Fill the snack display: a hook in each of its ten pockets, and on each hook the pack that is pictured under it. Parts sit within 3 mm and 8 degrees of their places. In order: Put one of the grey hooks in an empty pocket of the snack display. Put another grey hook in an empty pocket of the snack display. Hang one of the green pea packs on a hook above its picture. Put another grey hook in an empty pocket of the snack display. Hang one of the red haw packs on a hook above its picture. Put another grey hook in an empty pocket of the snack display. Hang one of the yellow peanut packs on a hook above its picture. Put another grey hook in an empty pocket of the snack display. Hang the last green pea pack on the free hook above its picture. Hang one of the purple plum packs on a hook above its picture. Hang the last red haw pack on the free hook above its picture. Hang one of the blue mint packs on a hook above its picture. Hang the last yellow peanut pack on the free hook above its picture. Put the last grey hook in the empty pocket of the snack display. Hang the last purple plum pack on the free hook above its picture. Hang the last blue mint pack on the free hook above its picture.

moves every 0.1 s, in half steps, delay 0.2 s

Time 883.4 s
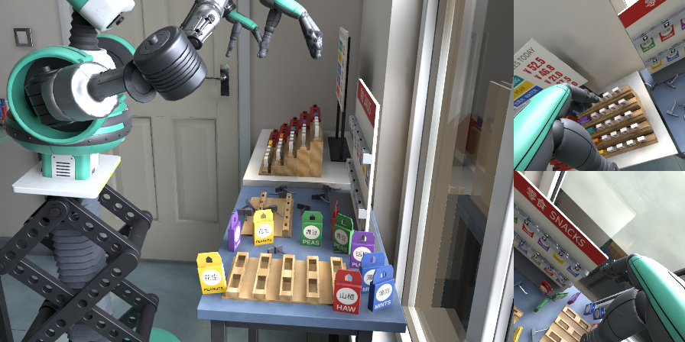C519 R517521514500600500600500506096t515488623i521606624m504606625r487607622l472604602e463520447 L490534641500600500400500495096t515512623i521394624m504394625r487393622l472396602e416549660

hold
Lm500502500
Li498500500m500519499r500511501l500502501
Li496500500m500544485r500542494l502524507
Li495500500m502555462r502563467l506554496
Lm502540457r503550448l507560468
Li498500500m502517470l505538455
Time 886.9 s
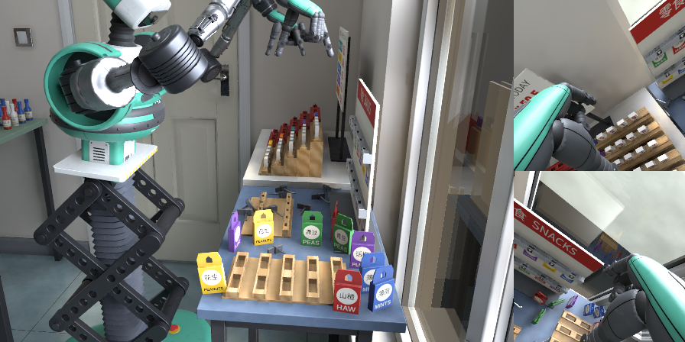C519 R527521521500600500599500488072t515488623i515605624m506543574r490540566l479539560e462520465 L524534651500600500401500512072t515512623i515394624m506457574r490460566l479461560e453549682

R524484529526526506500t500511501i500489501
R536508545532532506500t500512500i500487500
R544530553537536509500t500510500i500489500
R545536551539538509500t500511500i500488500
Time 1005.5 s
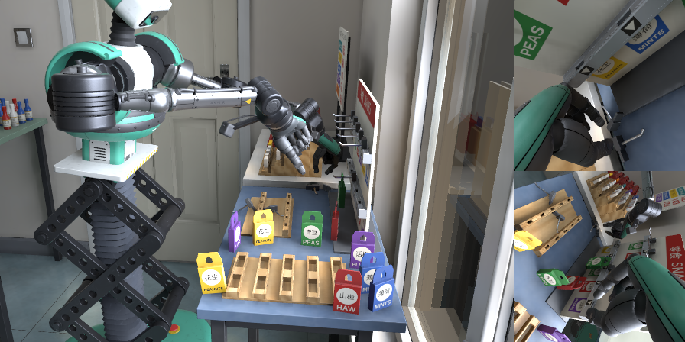C519 R524583499550587498502501600005t515532625i515561626m507543574r490540566l479539560e429534438 L555624611483596523403488478010t515471625i515436625m507456574r490460566l478461560e478568653

L506540515497480488500
L496540507
L497528503
L498516500
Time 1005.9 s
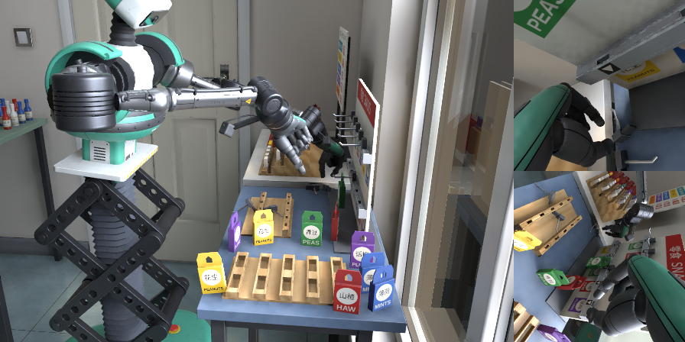C519 R524582499550587498502501600005t515532625i515561626m507543574r490540566l479539560e429534438 L558630614487598518407495463010t515471625i515436625m507456574r490460566l478461560e476572652

hold
hold
hold
L498500500502492500500
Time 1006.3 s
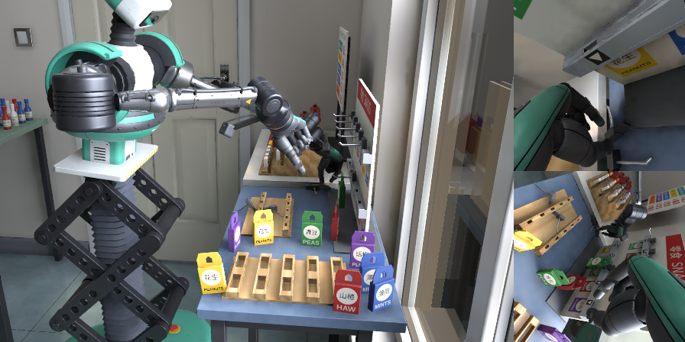C519 R524582499550587498502501600005t515532625i515561626m507543574r490540566l479539560e429534438 L558633615487598518407495463010t515471625i515436625m507456574r490460566l478461560e476572651

L496502501502486500500
L494510501502488500500
L495518503
L495522503
L497522505
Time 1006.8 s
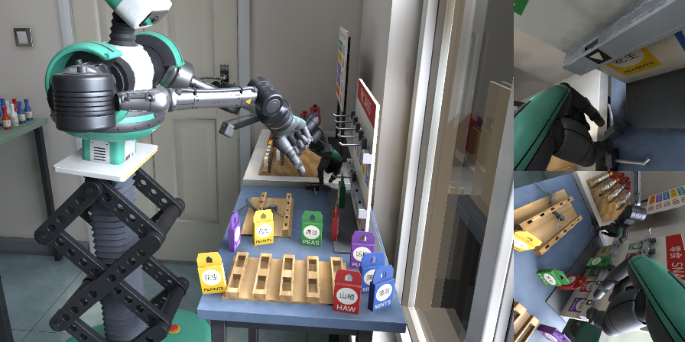C519 R524583499550587498502501600005t515532625i515561626m507543574r490540566l479539560e429534438 L557635615486597519410495457010t515471625i515436625m507456574r490460566l478461560e476573650

L499514502
hold
hold
hold
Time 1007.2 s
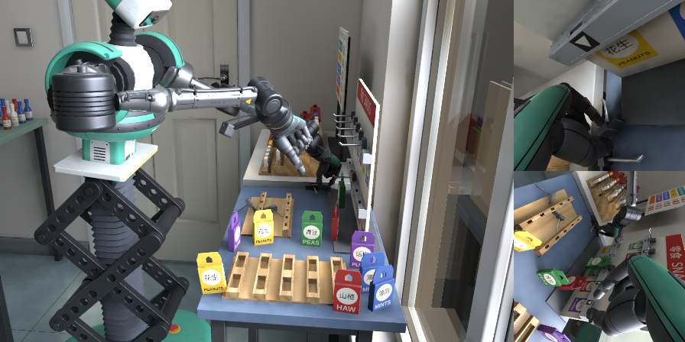C519 R524582499550587498502501600005t515532625i515561626m507543574r490540566l479539560e429534438 L556638615486597519410496457010t515471625i515436625m507456574r490460566l478461560e476575650

R494504518497492497500t500498500i500502500 Lt500493500i501505500
R489510538494484493500
R482518560487472491500 Lt500493500i501506500
R478520571485462487500 Lt500494499i501505500
R475524576482456484500 Lt500496499i500503499
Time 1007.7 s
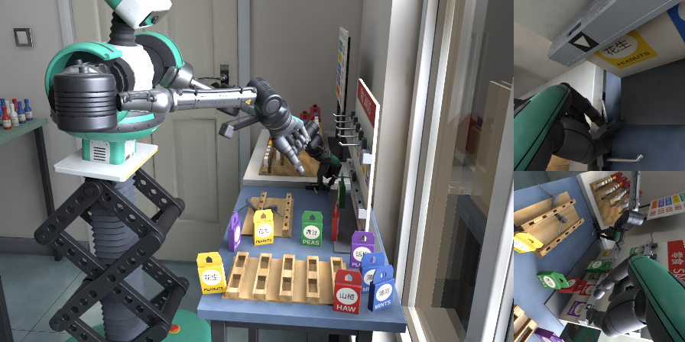C519 R523584504552585499495504600007t515530625i515563625m507543574r490540566l479539560e431534439 L556638615486597519410496457003t515466625i516440626m507456574r490460566l478461560e476574650

R475524576479454482500 Lt501492497i501507497m500500498r500500498l500500498
R475522576479452482500e545488522 L498490500t501489496i501511496m500500497r500500497l501500497
R477522574479450482500 L498478500498500499500t501488496i502512496m500500497r500500497
R478522569479452482500 L495464497495504495500m500500497r500500497l501499497
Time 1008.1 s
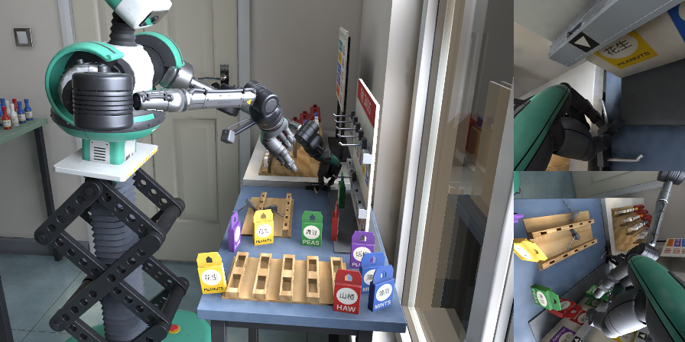C519 R518588519561579505467520592008t515530625i515563625m507543574r490540566l479539560e439533443 L556638615486597519410496457000t515464625i516441625m507456573r490460565l478461559e476574650

R476522570480452484500 L489458490489512490500m500500497r500500497
R478522569480452484500 L478458479484518485500m500500497r500500497l500500498
R480524571479452482500e554490542 L469462466479524481500m500500497r500500497l500500498e466486556
R481526573479452482500e558488550 L460468456474528478500e459488560
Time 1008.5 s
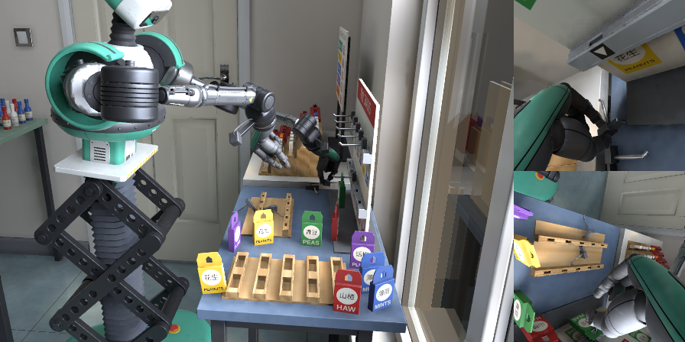C519 R514593534566573515442538572008t515530625i515563625m507543574r490540566l479539560e449532449 L555631614492599514408498462000t515464624i516441625m507456569r490460561l479460555e473573657

R483526574479452482500e559490556 L455476451471532474500m500500497r500499497l500499498e453490559
R488530575480454484500e558498560 L455480449469534473500
R493530572482458486500e555502565 L454482447468534471500m500500497l500499498
R500530558487468489500e545504559 L454484447468536471500m500500497r499499498
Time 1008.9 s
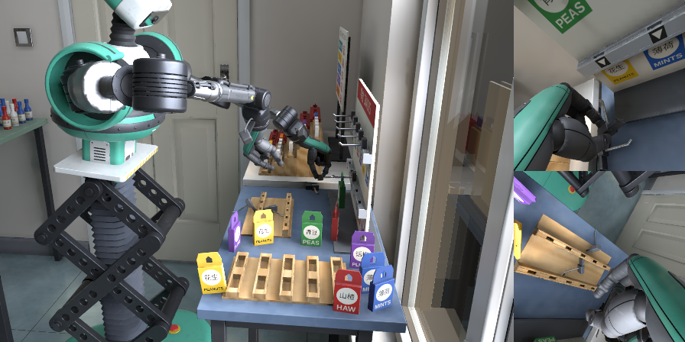C519 R511598550568568527428555542008t515530625i515563625m507543574r490540566l479539560e461531460 L548625604510599497402510480000t515464624i516441625m507456566r490459558l479460553e464570668

R508526539492478492500e531504544 L452488448468536471500
R509516518495488495500 L454488447466536471500
L456488447466536471500m500499499r500498499
L456490447468536471500
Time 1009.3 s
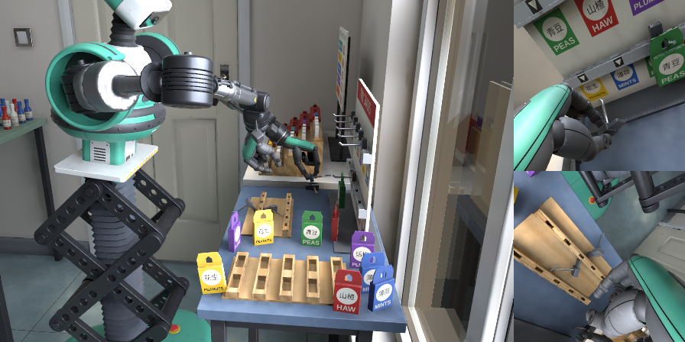C519 R512604561566566535425563522008t515530625i515563625m507543574r490540566l479539560e468531469 L540621593527592472404528500000t515464624i516441625m507456563r490458556l478459551e454570676

L457490449471534472500
L459490450471530474500
L463492451474528478500
L467494457479524481500
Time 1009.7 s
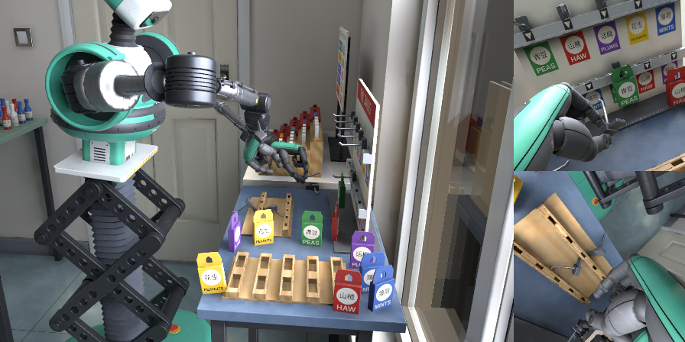C519 R512604561566566535426564520008t515530625i515563625m507543574r490540566l479539560e468531469 L531618581534578447413548515000t515464624i516441625m507455562r490457556l478459551e445575677

L472494464482518484500
L478494470485514487500
L485496479489510490500
L491498490
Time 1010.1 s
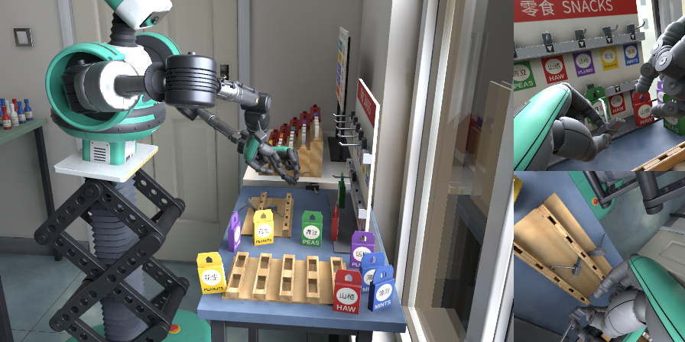C519 R512604561566566535426564521008t515530625i515563625m507543574r490540566l479539560e468531469 L525616572533565431423561520000t515464624i516441625m507455562r490457556l478459551e435588672

hold
hold
R505510503505506497500
R507520504509510494500
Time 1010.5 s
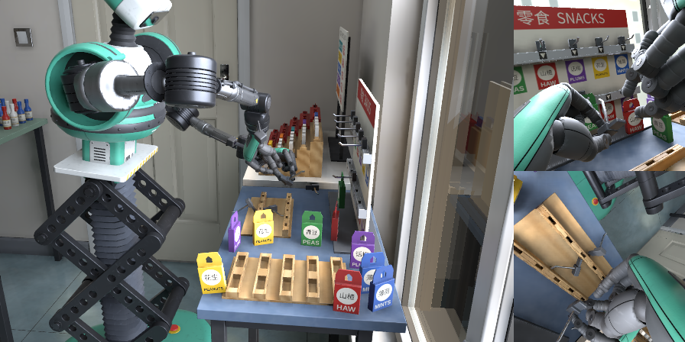C519 R512604561566566535426564521008t515530625i515563625m507543574r490540566l479539560e468531469 L523616570533561428426564521000t515464624i516441625m507455562r490457556l478459551e432591669

R509526504511512493500
R512524505511512493500
R521524509507508496500
R526526514504504499500
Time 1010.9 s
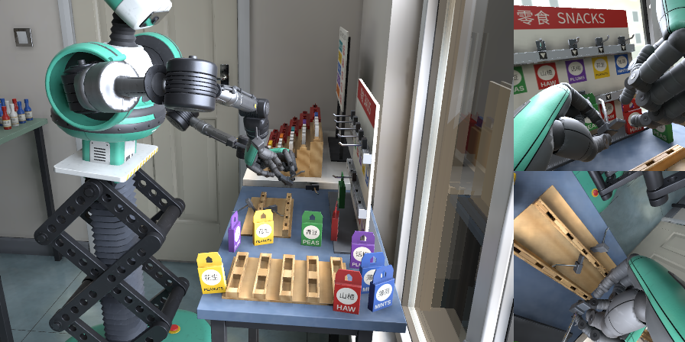C519 R514608561571562534430565529008t515530625i515563625m507543574r490540566l479539560e468534469 L523616570533561428426564521000t515464624i516441625m507455562r490457556l478459551e432591669

R519516512
R507506504
L500498498
hold
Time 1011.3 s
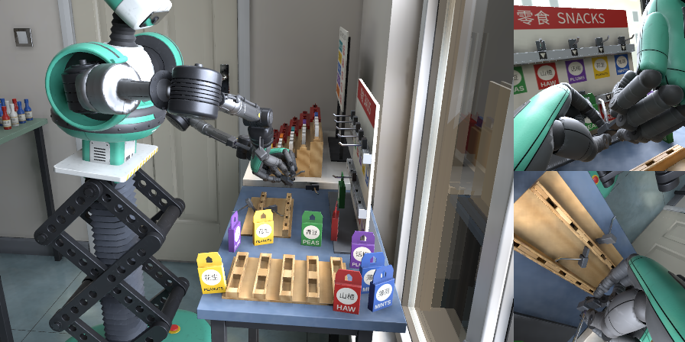C519 R518612564572560534431565533008t515530625i515563625m507543574r490540566l479539560e470537471 L523616570533561428426564521000t515464624i516441625m507455562r490457556l478459551e432591669

hold
R500500500t500506500i500495500
hold
Rt500506500i500494500
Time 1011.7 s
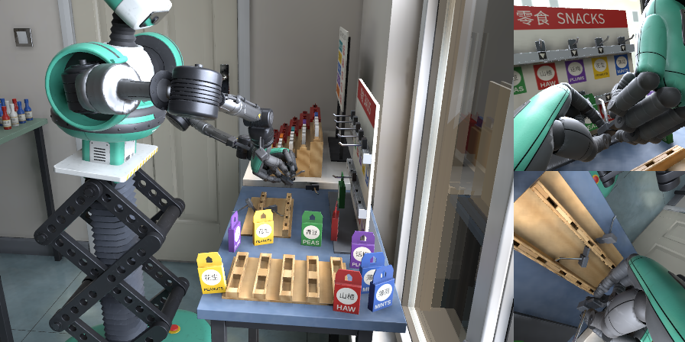C519 R518612563572560534431565533006t515531625i515562626m507543574r490540566l479539560e470537471 L523616570533561428426564521000t515464624i516441625m507455562r490457556l478459551e432591669

Rt500505500i501494500
Rt500505500i501494500
Rt500505500i501494500
Rt501504498i501496498
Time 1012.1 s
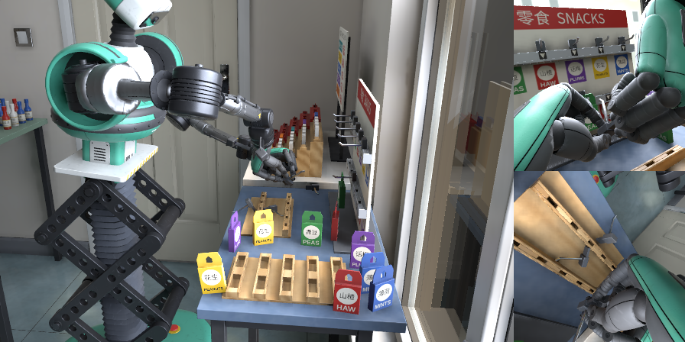C519 R518612563572560534431565533000t515538625i516555626m507543574r490540566l479539560e470537471 L523616570533561428426564521000t515464624i516442625m507455562r490457556l478459551e432591669

Rt501508496i501492496m500500498r500501498l500501498
Rt501512496i501491496m500500497r500500497l501500497
Rt501512496m500500497l501500497
Rt501512496i502489496m500500497r500500497l501501497
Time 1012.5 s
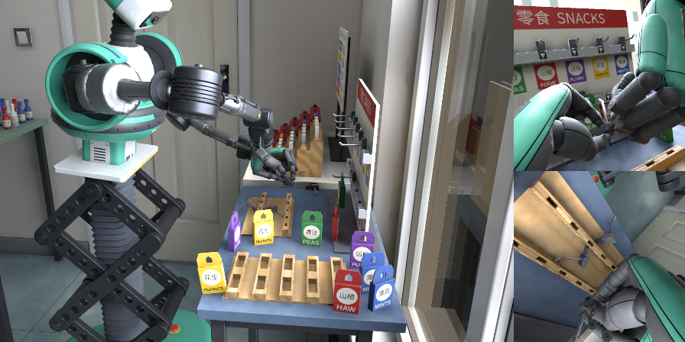C519 R518612563572560534431565533000t515538624i516553626m507543573r490540565l479539559e470537471 L523616570533561428426564521000t515464624i516441625m507455562r490457556l478459551e432591669

Rm500500497r500500497l501500497 Lt502491497i501509497
Lt500497499i500503499
Rt501511497m500500497r499500497l500500498 Lt500501500i500499500
Lt500501500i500498500
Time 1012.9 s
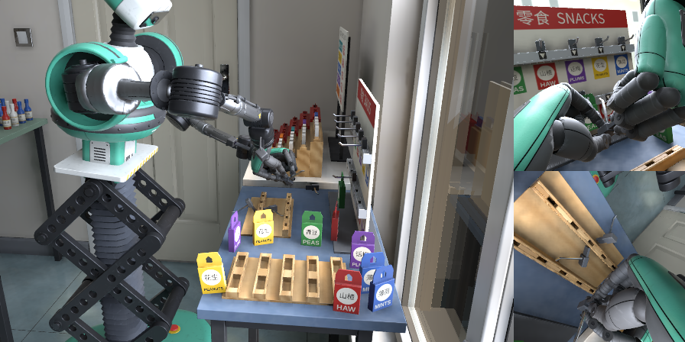C519 R518612563572560534431565533000t515539624i516554626m507543569r491540561l480540555e470537471 L523616570533561428426564521001t515464624i516442625m507455562r490457556l478459551e432591669

Rm500500497r500501497l500501498 Lt500501500i500498500
Lt500502500i500498500
Rm500500497r500501498l500501498 Lt500506500i499496500m500500502r500501501l500501501
Lt500505500r500501502l501502503
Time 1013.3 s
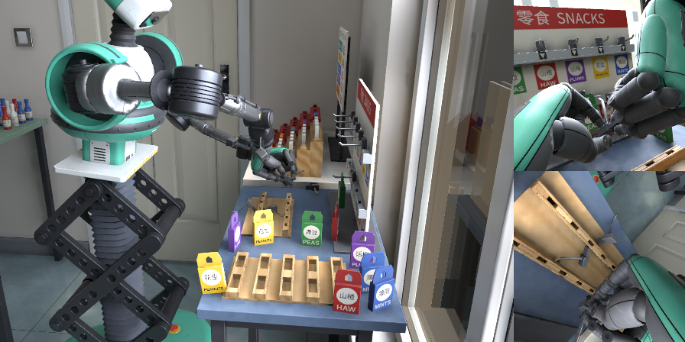C519 R518612563572560534431565533000t515539625i516554626m507543566r490540558l479540553e470537471 L523616570533561428426564521004t515466625i516439625m507455562r490457556l478459551e432591669

Lt500503500m500501507r500502506l501502505
Rm500502499r499502499l500501500 Lm499502508r500501504
L499498502r500501506
L494488516m499499503r500501505l500500502
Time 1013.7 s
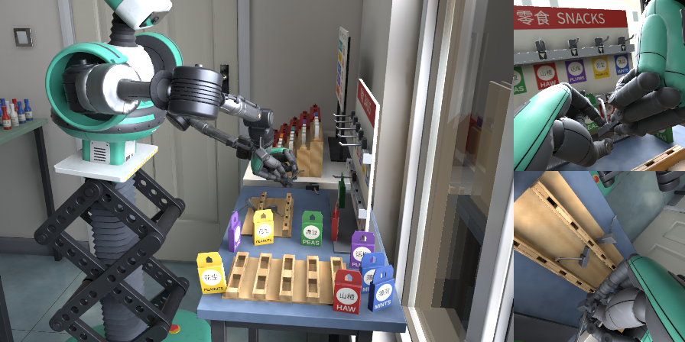C519 R518612563572560534431565533000t515539625i516554626m507544563r490541556l478541551e470537471 L523616570533561428426564521010t515471625i515435626m507456569r490459561l479461556e432591669

R500498500500498498500 L493472529m500500502r500501503
R507490502499494488500 L512442530501496498500m500500502r500500502l500500502
R513482503498486474500 L534416522505494497500m500500502r500500501
R519478503497480462500 L554396518511488493500m500500502l500500502
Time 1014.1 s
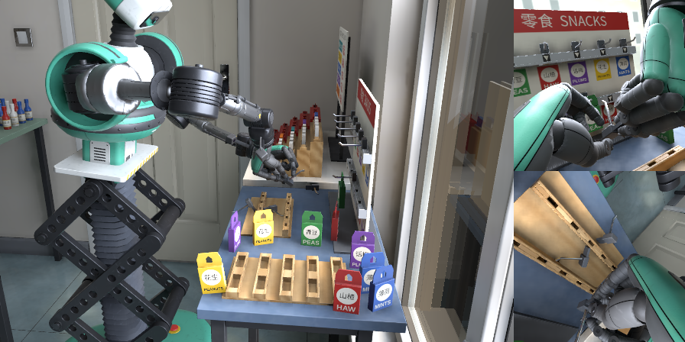C519 R518611564574558535432567531000t515539625i516554626m507545563r490543556l478542551e470536471 L523610574534561429426564520010t515471625i515435626m506457572r490460565l478461558e432586674

R519476502497476455500e491484490 L562390516515480492500
R519474502496476451500 L559390514520472489500
R517474502496476450500 L555394513525470486500
R514480505495482448500 L548406511535482493500
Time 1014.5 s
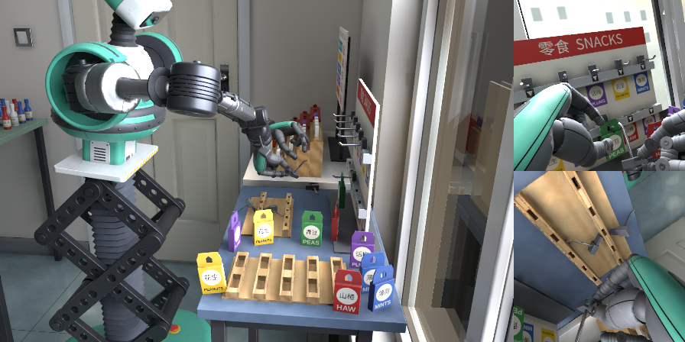C519 R522607564581540544448582522000t515539625i516554626m507545563r490543556l478542551e468534469 L534592578543565437427566517010t515471625i515435626m506457574r490460566l478461560e447567680

R516478504497488447500 L548410509544498502500
R516478506499494447500 L544416510548510509500
R514476507501498444500 L534422506548516513500
R512476505498500443500 L507438502544528510500
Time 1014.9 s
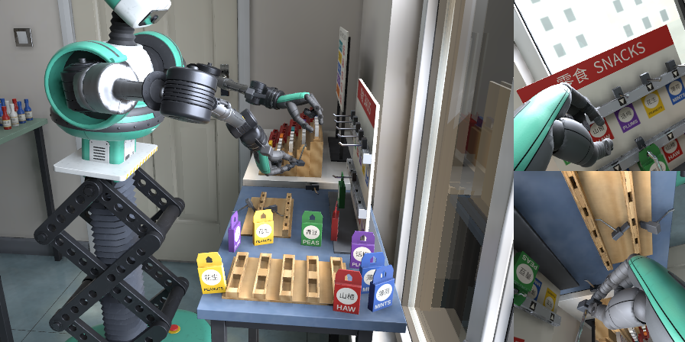C519 R526601566584511553478597514000t515539625i516554626m507545563r490543556l478542551e467541466 L544574581551576459427563527010t515471625i515435626m506457574r490460566l478461560e458554679

R510474506498502443500 L479456497536542505500
R510472508497508445500 L455484495530548503500
R507472511495514446500 L446508489527550502500
R501470512493518446500 L440528484527550502500
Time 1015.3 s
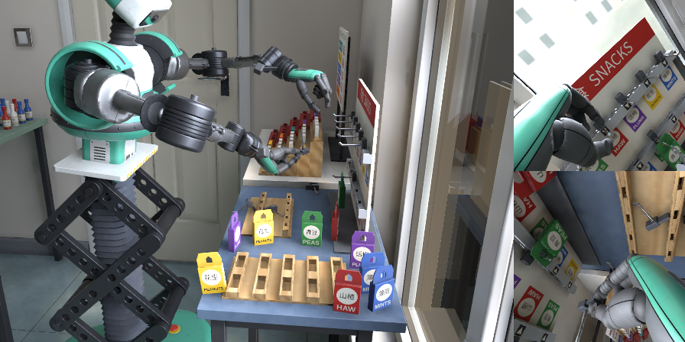C519 R528595567582480553516598512000t515539625i516554626m507545563r490543556l478542551e465554466 L544563581539588473434547558010t515471625i515435626m506457574r490460566l478461560e461545678

R497470511493520448500 L442534483527550500500
R490472511495518454500 L449530484521542501500
R483478508497514462500 L459524485517532502500
R487486505498510476500 L475514492511518501500
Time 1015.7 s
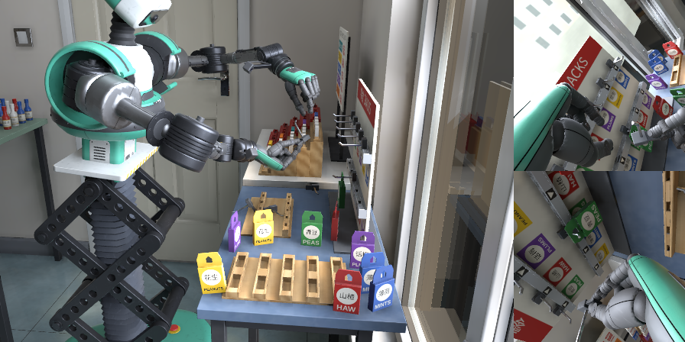C519 R528588569576454546551586504000t515539625i516554626m507545563r490543556l478542551e467564473 L532568579531593478458534584010t515471625i515435626m506457574r490460566l478461560e461544678

hold
Rt503511496
L500500500
hold
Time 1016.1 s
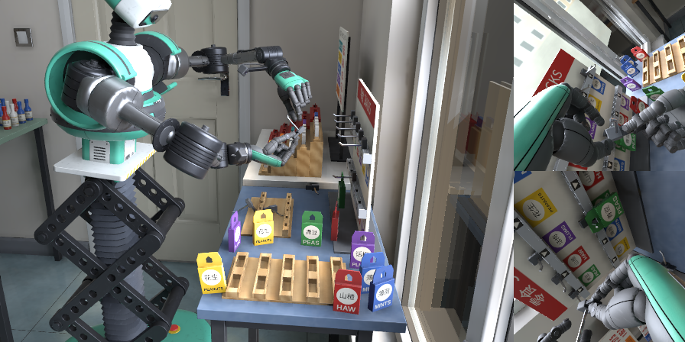C519 R526585570571444542562578499000t515539625i516554626m507545563r490543556l478542551e467566476 L527571577528594481468528590010t515471625i515435626m506457574r490460566l478461560e462544677

Lt500504500i500496500
Lt500505500i500495500
hold
hold
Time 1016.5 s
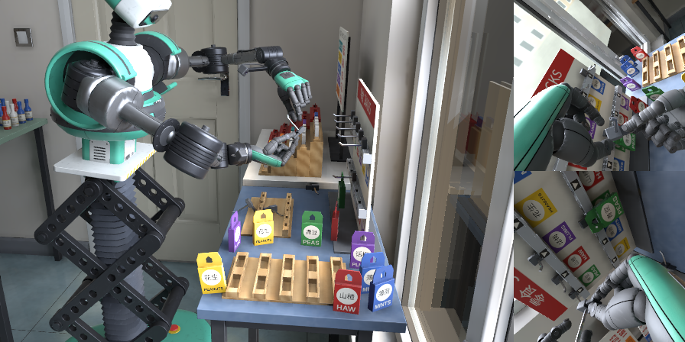C519 R526586570571444542562578499000t515539624i516554626m507545563r490543556l478542551e467566476 L527571577528594481468528590013t515473625i515433626m506457574r490460566l478461560e462544677

hold
hold
L500502498499500496500
L503508495500500490500
L502514493501500485500
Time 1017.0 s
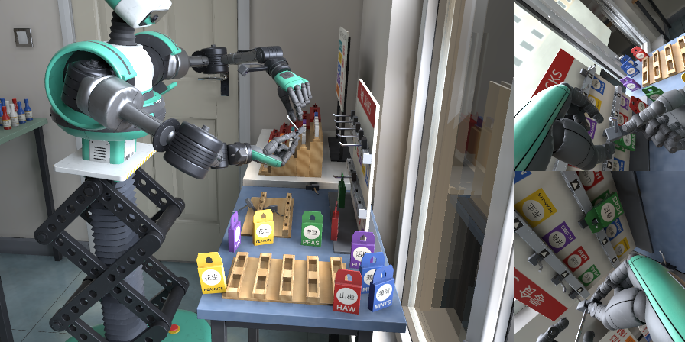C519 R526586570571444542562578499000t515539624i516554626m507545563r490543556l478542551e467566476 L528571577529594480468529590018t515476625i515430626m506457574r490460566l478461560e462544677

L504516491502500481500
L506520492501500485500
L510530491500500492500
L513532493
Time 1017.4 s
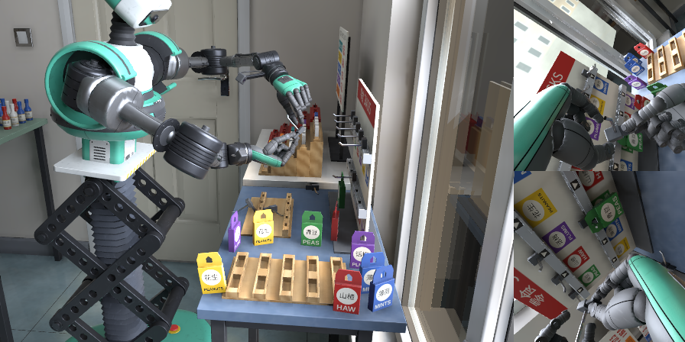C519 R526586570571444542562578499000t515539624i516554626m507545563r490543556l478542551e467566476 L529574576539590481471531590018t515476625i515430626m506457574r490460566l478461560e461546678

L507520494
hold
L500500500
hold
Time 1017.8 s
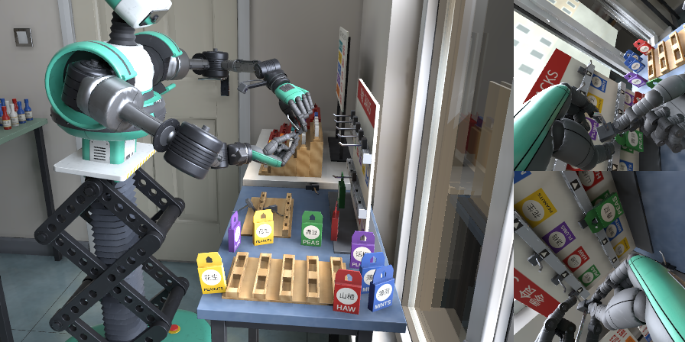C519 R526586570571444542562578499000t515539624i516554626m507545563r490543556l478542551e467566476 L531579575540590481471532590018t515476625i515430626m506457574r490460566l478461560e462548677

Lt501495500i500503500
Lt500493500i500508500
Lt500493500i500512500
Lt500494500i500506500
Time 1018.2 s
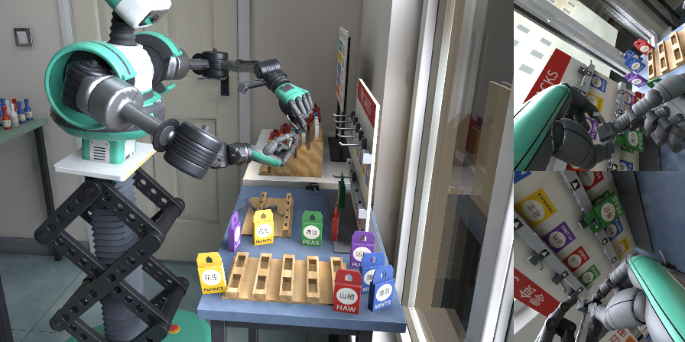C519 R526586570571444542562578499000t515539624i516554626m507545563r490543556l478542551e467566476 L531579575540590481471532590012t515472625i515433626m506457574r490460566l478461560e462548677

Lt500498499
Lt501493498i501506498m500500499r500500499l501500499
Lt501488496i502512496m500500497r500500497l501500497
Lt501485495i502515494
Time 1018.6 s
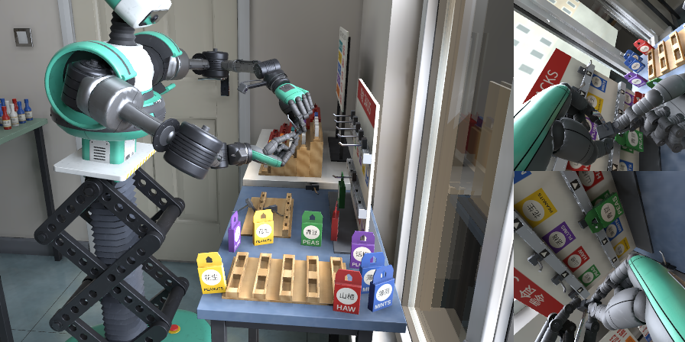C519 R526586570571444542562578499000t515539624i516554626m507545563r490543556l478542551e467566476 L531579575540590481471532590007t515469625i515438626m506457574r490460565l479461559e462548677

Lm500500497r500500497l501500497
Lt501484495i502515495m500500497r500500497l501499497
Lm500500497
Lt501485496m500500497r500500497l500500498
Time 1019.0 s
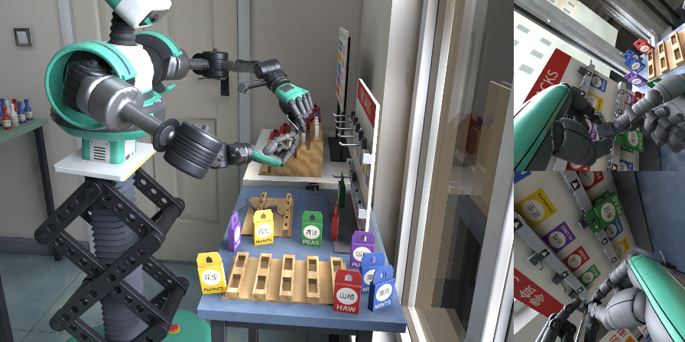C519 R526586570571444542562578499000t515539624i516554626m507545563r490543556l478542551e467566476 L531579575540590481471532590006t515469624i515439625m506456571r490460562l479461556e462548677

Lm500500497l500500498
Lm500500497r500499497l500500498
Rt501506498i501493498
Rt500501500i500499500 Lm500500497l500499499
Rt500499500i500501500 Lm500500497r499499499l500499499
Rt500499500i500501500
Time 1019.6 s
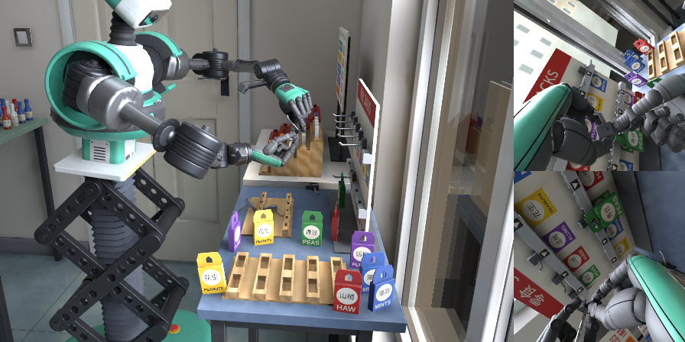C519 R526586570571444542562578499000t515539625i516555626m507545563r490543556l478542551e467566476 L531579575540590481471532590006t515469624i515439625m506456565r490459558l479460552e462548677

Rt500498500i500502500 Lm500499498r500499499l500499499
Rt501498500i500503500
Rt500493500i499508499m500500502r500498502l500499501
Ri499507499m500498507r500498506l501498505 Lr499499499
Rm500499504r500500505l500499503
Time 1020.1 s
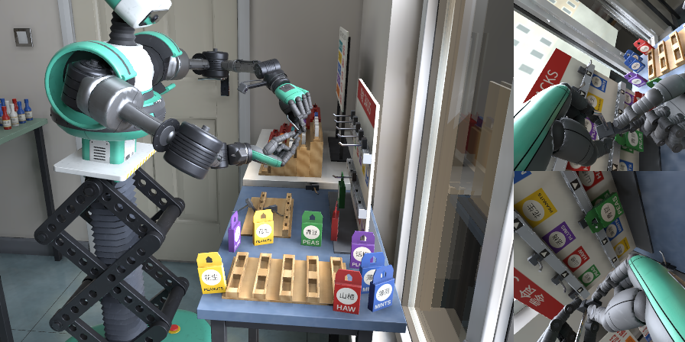C519 R526586570571444542562578499002t515535625i516559626m507545563r490542556l478542551e467566476 L531579575540590481471532590007t515469624i515439626m507455562r490458556l478459551e462548677

Ri499501500m499499506r500500503l501498503
R491506496m499501504r500500502l501498503
R476518485r500500502e495504489
R461530477m500500502r500500502l500500502 L504504501503500495500e502496500
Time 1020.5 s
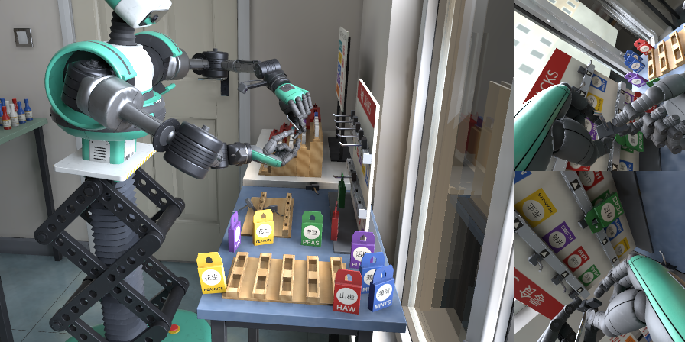C519 R525586569571444542562578499009t515530625i515564625m506544571r490541562l479538557e467566476 L531579575540590481471532590007t515469624i515439625m507455562r489457556l478458551e462548677

R456532472m500500502r500500502 L517516504507504486500e502500500
R463528476r500500502l500500501 L534530504512508474500e505504497
R481516488m500500502r500500502l500500502 L545546505518512463500
R495504497 L553550506521516452500
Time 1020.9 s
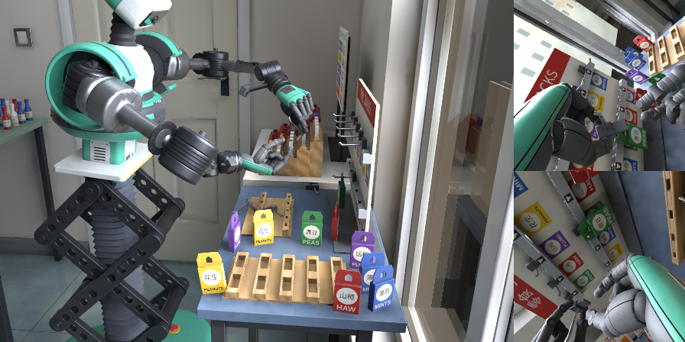C519 R518592565571444542562578499009t515530625i515563625m506544573r490541564l478539558e464569472 L535582575547587484476530592007t515469624i515439626m507455562r489457556l478458551e463548676

L556552509524518447500
L554552509524516447500
Rr500499500 L555548505524516447500
L559548504524516447500
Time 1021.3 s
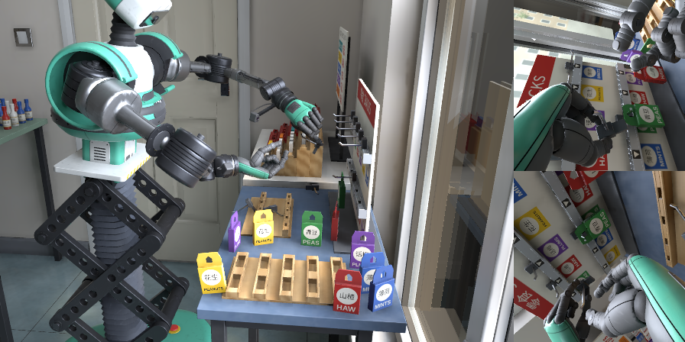C519 R517593565571444542562578499008t515530625i515563625m506544574r490541566l478539560e464569472 L547591577573568490495519598007t515469624i515439626m507455562r489457556l478458551e465553674

L565546503524516447500
L563542503520514456500
L556528501513510470500
L541514498508506484500
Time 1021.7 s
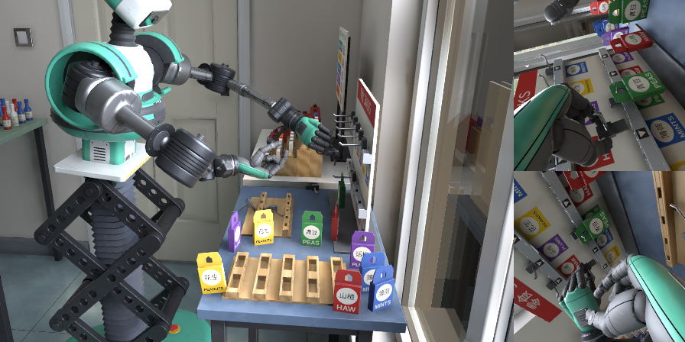C519 R517593564571444542562578499008t515530625i515563625m506544574r490540566l478539560e464569472 L560600578591541490510502600007t515469624i515439626m507455562r489457556l478458551e467561669

L522504499
hold
hold
hold
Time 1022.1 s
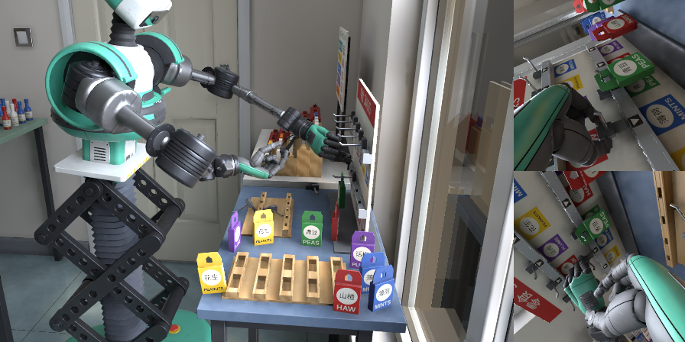C519 R517593564571444542562578499008t515530625i515563625m506544574r490540566l478539560e464569472 L566602578593534489512498599007t515469624i515439626m507455562r489457556l478458551e470562666

L502498500498498500500
L506498499496498499500
L510498500494498499500
L512498499494498499500
L512498499494498501500
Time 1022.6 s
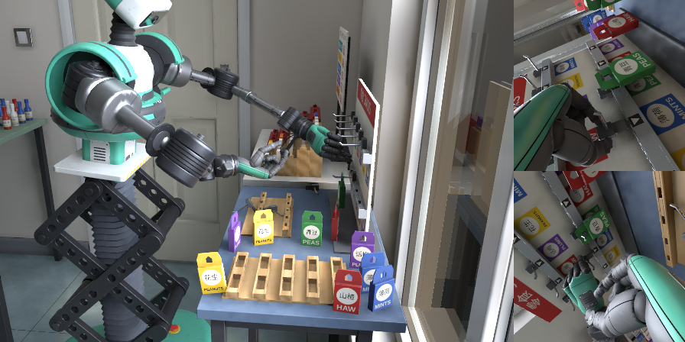C519 R517593564571444542562578499008t515530625i515563625m506544574r490540566l478539560e464569472 L567602578593534489511500599007t515469624i515439626m507455562r489457556l478458551e470564666

L508502498496500501500
L504502499
L502508500
L500510500
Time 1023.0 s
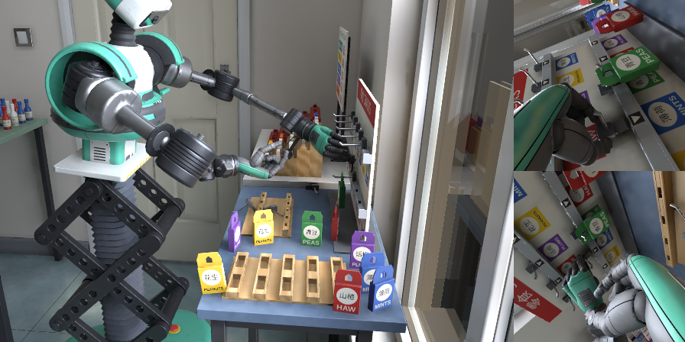C519 R517593564571444542562578499008t515530625i515563625m506544574r490540566l478539560e464569472 L569602578593534489511503599007t515469624i515439626m507455562r489457556l478458551e470565665

L500512500
L500510500
L500510500
L500512500
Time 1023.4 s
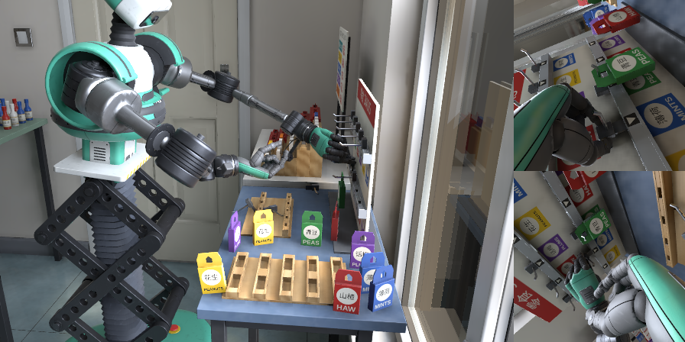C519 R517593565571444542562578499008t515530625i515563625m506544574r490540566l478539560e464569472 L569604578593534489511503599007t515469624i515439625m507455562r489457556l478458551e470566664

L500512500
L500512500
L498512499
hold
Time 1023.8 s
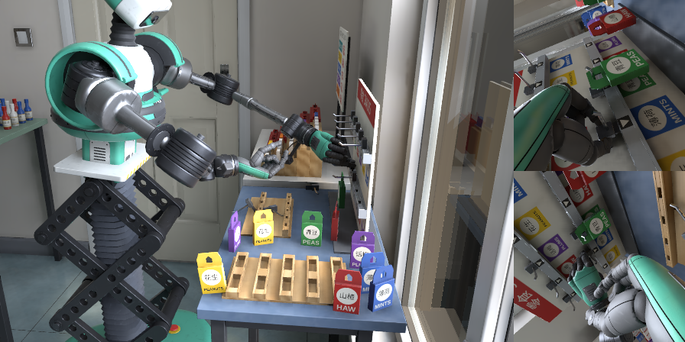C519 R517593564571444542562578499008t515530625i515563625m506544574r490540566l478539560e464569472 L569606578593534489511503599007t515469624i515439625m507455562r489457556l478458551e470568663

L500502500
hold
hold
hold
